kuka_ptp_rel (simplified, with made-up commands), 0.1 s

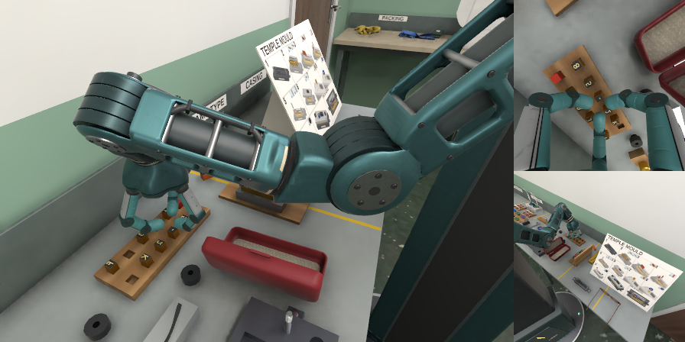R joints 46 33 78 -41 -103 -107, 365 -391 43, 1 0 -100, 65 76 0, 21, tips 0 -19 136, 16 9 136, -16 9 137. Torso joints 668. Base. Camera 497 -52 395, -57 -57 -59, -71 71 0

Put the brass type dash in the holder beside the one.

PTP_REL {A1 -0.01, A2 -0.24, A3 -0.97, A4 0.15, A5 0.90, A6 0.81}
GRIP(21.5)
